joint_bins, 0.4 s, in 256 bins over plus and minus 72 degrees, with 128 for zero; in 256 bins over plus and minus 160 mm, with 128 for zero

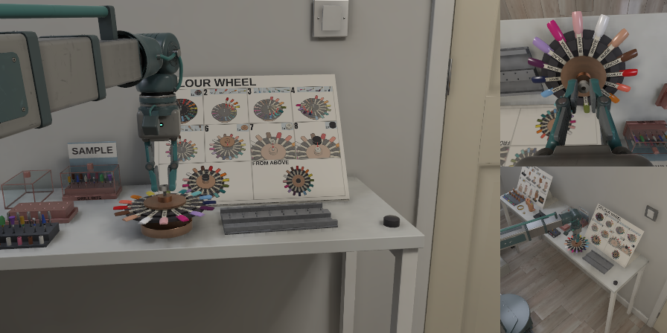R joints 22 94 93 92 0 -94 158, 649 -238 91, 0 0 -100, 0 100 0, 17. Torso joints 585. Base. Camera -156 -327 323, 96 -9 -25, -9 -100 -1

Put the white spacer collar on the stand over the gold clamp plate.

128 127 128 128 128 129 128 73 128 128 128 128
